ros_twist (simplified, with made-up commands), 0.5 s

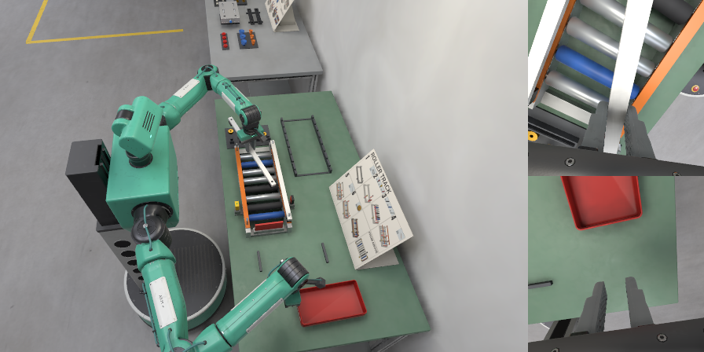R 489 -479 192, 0 0 -100, -2 -100 0, 22. L 474 225 163, 0 1 -100, -95 -30 0, 19. Base. Camera 312 -827 1350, 13 59 -80, 98 -18 3

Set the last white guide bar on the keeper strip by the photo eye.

right_twist: {linear: {x: 0.000, y: -0.001, z: -0.001}, angular: {x: 0.00, y: 0.00, z: 0.00}}
right_gripper: {position: 0.022}
left_twist: {linear: {x: -0.066, y: -0.203, z: 0.010}, angular: {x: 0.00, y: 0.00, z: -0.55}}
left_gripper: {position: 0.000}
cmd_vel: {linear: {x: 0.000, y: 0.000}, angular: {z: 0.000}}
